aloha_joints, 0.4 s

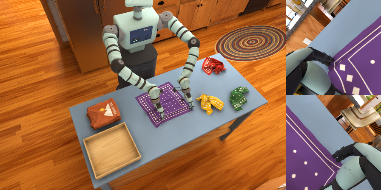R joints 90 32 -105 69 72 -48 89, 635 -92 874, 0 0 -100, 100 6 0, 75, tips 13 -4 104, 18 83 105, 3 83 105. L joints 85 36 -102 69 67 -56 102, 638 147 852, 2 1 -100, -99 -17 -2, 81, tips 13 10 103, 18 -88 105, 3 -87 106. Torso joints 276. Base. Camera 1184 -519 2098, -50 26 -82, 42 91 3
[1.482, 0.621, -1.776, 1.205, 1.164, -0.969, 1.780, 1.00, 0.013, 0.010, 0.103, 0.018, -0.088, 0.105, 0.003, -0.087, 0.106, 1.573, 0.567, -1.829, 1.202, 1.256, -0.832, 1.550, 0.93, 0.013, -0.004, 0.104, 0.018, 0.083, 0.105, 0.003, 0.083, 0.105, 0.276, 0.000, 0.000, 0.000]

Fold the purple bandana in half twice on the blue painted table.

[1.481, 0.619, -1.776, 1.201, 1.171, -0.967, 1.775, 1.00, 0.013, 0.010, 0.103, 0.018, -0.089, 0.105, 0.003, -0.088, 0.105, 1.579, 0.609, -1.831, 1.275, 1.226, -0.845, 1.589, 0.79, 0.013, 0.002, 0.105, 0.017, 0.077, 0.105, 0.003, 0.077, 0.105, 0.276, 0.000, 0.000, 0.000]
